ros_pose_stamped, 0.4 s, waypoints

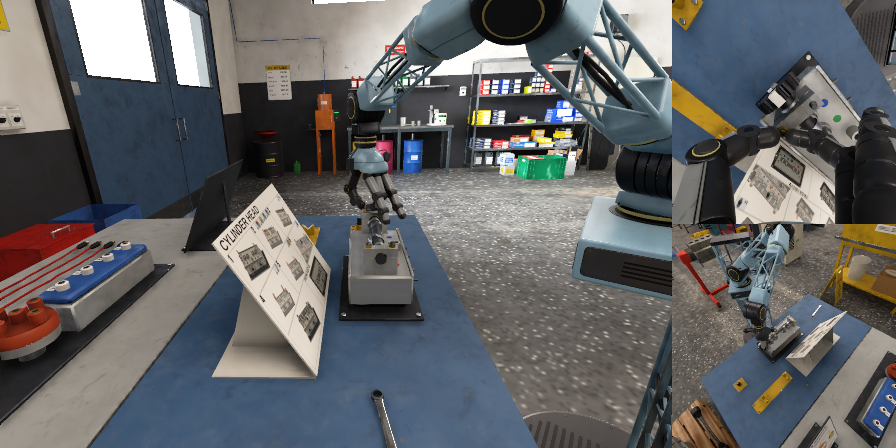R 685 152 174, 0 0 -100, -98 19 0, 6, tips 0 -17 158, 30 108 170, 0 12 160, -30 105 171. Base. Camera 149 944 465, 60 -73 -33, -78 -62 -3
pose: {position: {x: 0.6853, y: 0.1523, z: 0.1744}, orientation: {x: -0.636, y: 0.772, z: 0.000, w: 0.001}}
gripper: {position: 0.0057}
thumb: {thumb_x: 0.0000, thumb_y: -0.0170, thumb_z: 0.1578}
index: {index_x: 0.0303, index_y: 0.1084, index_z: 0.1699}
middle: {middle_x: 0.0000, middle_y: 0.0120, middle_z: 0.1600}
ring: {ring_x: -0.0303, ring_y: 0.1048, ring_z: 0.1712}
base: {forward: 0.0000, left: 0.0000, turn_left: 0.000}

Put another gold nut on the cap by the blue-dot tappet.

pose: {position: {x: 0.6854, y: 0.1518, z: 0.1797}, orientation: {x: -0.796, y: 0.605, z: 0.000, w: -0.005}}
gripper: {position: 0.0109}
thumb: {thumb_x: 0.0000, thumb_y: -0.0204, thumb_z: 0.1577}
index: {index_x: 0.0303, index_y: 0.1126, index_z: 0.1668}
middle: {middle_x: 0.0000, middle_y: 0.0163, middle_z: 0.1595}
ring: {ring_x: -0.0303, ring_y: 0.1098, ring_z: 0.1682}
base: {forward: 0.0000, left: 0.0001, turn_left: 0.000}
